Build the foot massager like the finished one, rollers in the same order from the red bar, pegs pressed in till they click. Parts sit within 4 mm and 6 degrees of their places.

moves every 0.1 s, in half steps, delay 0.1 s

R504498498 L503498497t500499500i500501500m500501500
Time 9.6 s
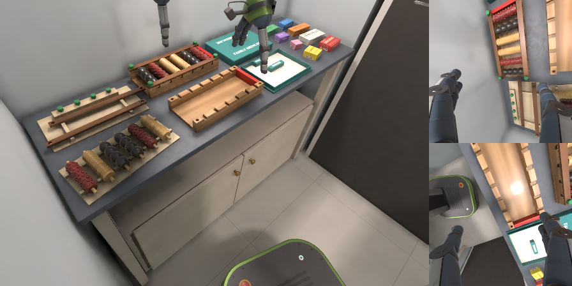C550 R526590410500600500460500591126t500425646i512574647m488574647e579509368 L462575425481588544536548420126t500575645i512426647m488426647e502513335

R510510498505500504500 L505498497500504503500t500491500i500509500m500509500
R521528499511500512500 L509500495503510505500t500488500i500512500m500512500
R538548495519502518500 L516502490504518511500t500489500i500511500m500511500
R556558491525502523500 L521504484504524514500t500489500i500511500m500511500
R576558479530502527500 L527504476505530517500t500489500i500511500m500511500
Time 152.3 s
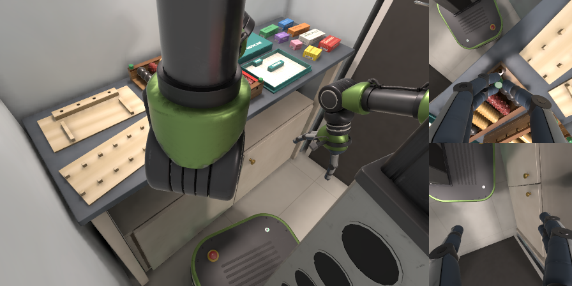C550 R584656372489598518450479584126t500425646i512574647m488574647e617548317 L491613381500600500400500507003t500511645i512491646m488490646e495557294

hold
L500500497
L499504492
L498506487
L497508485
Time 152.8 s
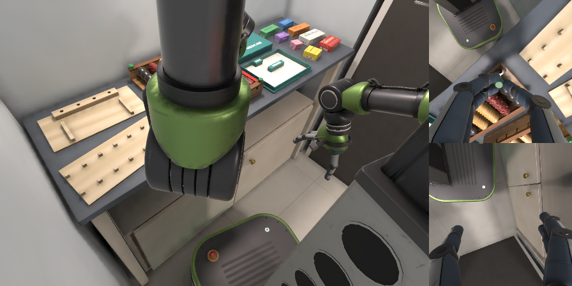C550 R584656372489598518450479584126t500425646i512574647m488574647e617548317 L491613381500600500400500507004t500512645i512491647m488491647e495557294

L497508485
L497508485
L498510487
L499510492
L500512494
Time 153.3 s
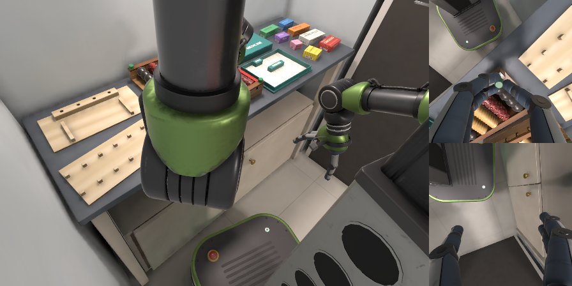C550 R584656372489598518450479584126t500425646i512574647m488574647e617548317 L490615378500600500400500507004t500512645i512491647m488491647e495556291

L500512497
L500510497
Lt500491496m500507497
Lt500490496i500509496m500508497
Lt500489495i500510496
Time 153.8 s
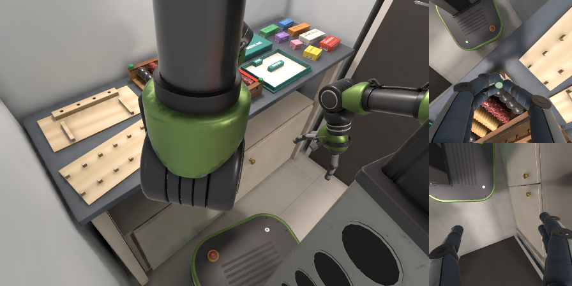C550 R584656372489598518450479584126t500425646i512574647m488574647e617548317 L490616377500600500400500507004t500512645i512491646m488491647e495556291

Li500510495m500509496
L500506500t500488495
hold
L500496500
L500488500
L500482506
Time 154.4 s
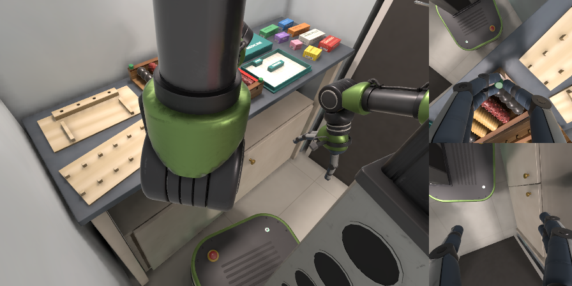C550 R584656372489598518450479584126t500425646i512574647m488574647e617548317 L490616378500600500400500507003t500512645i512492646m488491646e495556291

L501480511t500492497i500507498m500506498
L503482518
L502486520
L503490515
hold
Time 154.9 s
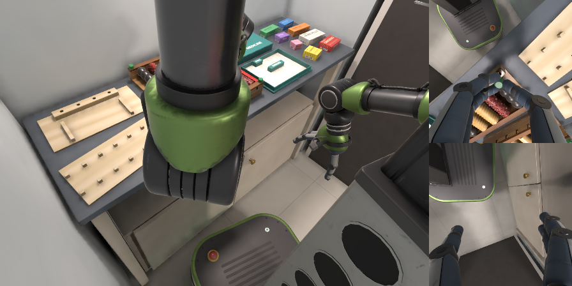C550 R584656372489598518450479584126t500425646i512574647m488574647e617548317 L490613380500600500400500507004t500512645i512491647m488490647e495557293

L500498503
hold
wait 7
L501504496
L501508490
L500512487
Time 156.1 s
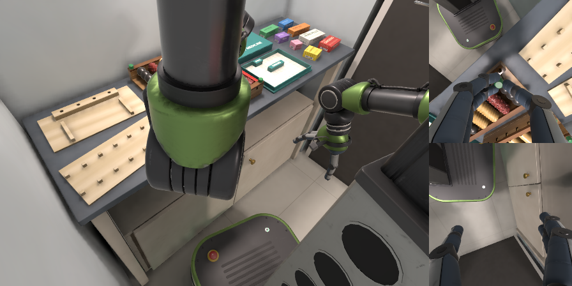C550 R584656372489598518450479584126t500425646i512574647m488574647e617548317 L490613381500600500400500507004t500512645i512491647m488490647e495557294

L500514487
L501514490498502499500
L501514493
L500514497
L501514498500500500500
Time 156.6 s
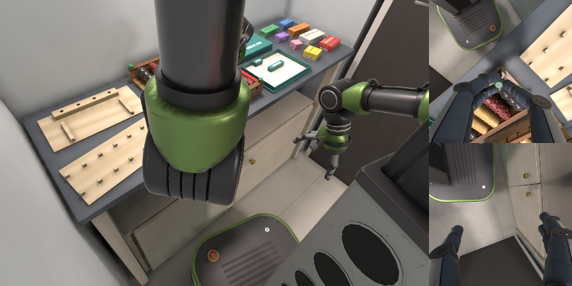C550 R584656372489598518450479584126t500425646i512574647m488574647e617548317 L491616379500600500400500508004t500512645i512491647m488490647e495557293

L500510500
hold
hold
hold
L501504498
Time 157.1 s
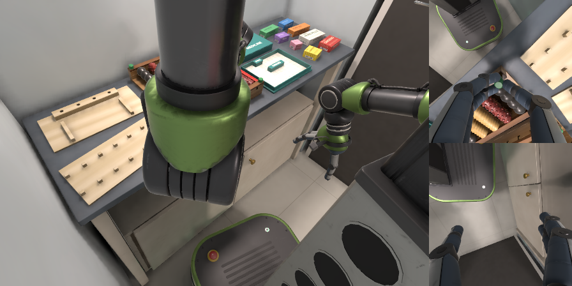C550 R584656372489598518450479584126t500425646i512574647m488574647e617548317 L491617379500600500400500508004t500512645i512491647m488490647e495557293

L501508498
L501514498
L498514499
L498512499i500507497m500508497
Lt500491496i500508496
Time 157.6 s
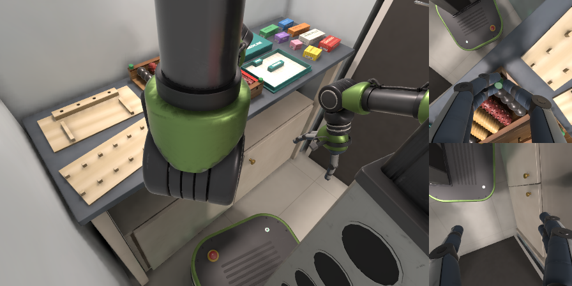C550 R584656372489598518450479584126t500425646i512574647m488574647e617548317 L491619379500600500400500508004t500512645i512492646m488490647e495557293

hold
Lt500490496m500509496
Lt500488495i500508496m500510495
hold
L501502498m500509496
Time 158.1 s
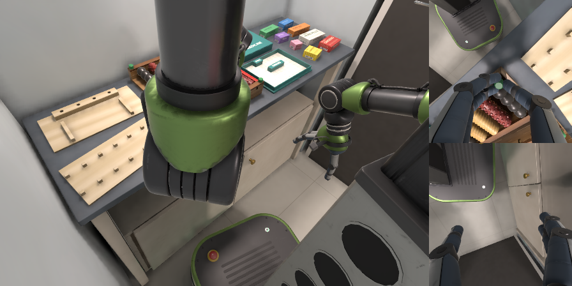C550 R584656372489598518450479584126t500425646i512574647m488574647e617548317 L490620379500600500400500508003t500512645i512492646m488491646e495557293

L501504498i500508497
L501506498t500494498i500504499m500505499
Lt500499500i500501500m500501500
Lt500501500i500499500m500499500
Lt500503500i500497500m500497500
